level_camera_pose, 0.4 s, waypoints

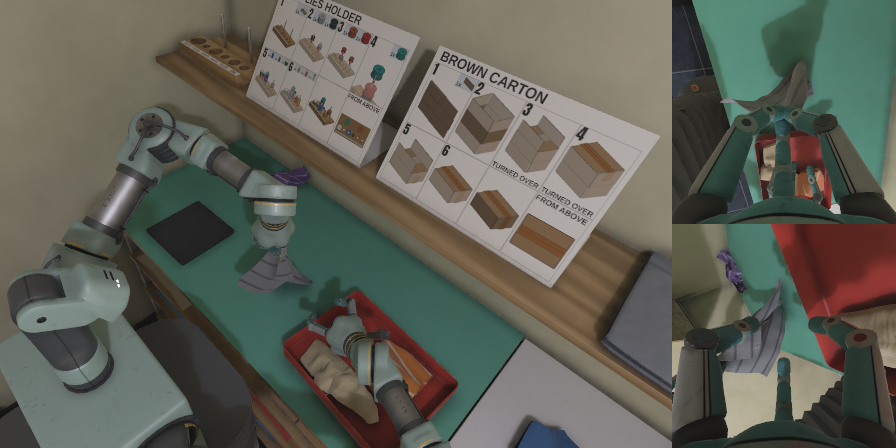R 41 917 579, -35 53 77, -51 58 -63, 63, tips 0 -40 147, 34 20 147, -34 20 147. L -106 795 696, -10 94 32, 38 -26 89, 0, tips 0 6 148, 5 -3 148, -8 -6 148. Base. Camera 1043, 4 71 70, 100 -6 0
R510729395465553577449558437063t500500500i500500500m500500500 L473699424490594532538474589000t500500500i500500500m500500500 B500500500

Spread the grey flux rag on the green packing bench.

R509726395456550575433537436065t500498500i502501500m499501500 L474692425490594532538474589042t500472480i466519468m536523468 B500501500
